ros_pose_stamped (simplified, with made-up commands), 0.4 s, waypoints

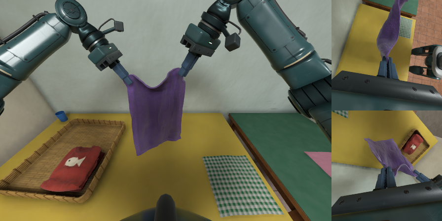R 492 -59 492, 15 42 -90, -65 72 23, 4. L 506 132 458, 1 -54 -84, -100 -2 0, 3. Base. Head 0 36. Camera 117 0 608, 81 0 -59, 0 -100 0
right_pose: {position: {x: 0.4922, y: -0.0587, z: 0.4920}, orientation: {x: -0.328, y: 0.917, z: 0.178, w: 0.143}}
right_gripper: {position: 0.0038}
left_pose: {position: {x: 0.5056, y: 0.1319, z: 0.4584}, orientation: {x: 0.684, y: -0.672, z: 0.203, w: 0.198}}
left_gripper: {position: 0.0030}
base: {forward: 0.0000, left: 0.0000, turn_left: 0.000}
head: {pan: 0.000, tilt: 0.630}

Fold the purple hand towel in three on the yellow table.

right_pose: {position: {x: 0.4989, y: -0.0620, z: 0.4836}, orientation: {x: -0.348, y: 0.912, z: 0.176, w: 0.128}}
right_gripper: {position: 0.0000}
left_pose: {position: {x: 0.4978, y: 0.1414, z: 0.4794}, orientation: {x: 0.687, y: -0.693, z: 0.155, w: 0.154}}
left_gripper: {position: 0.0001}
base: {forward: 0.0000, left: 0.0002, turn_left: 0.000}
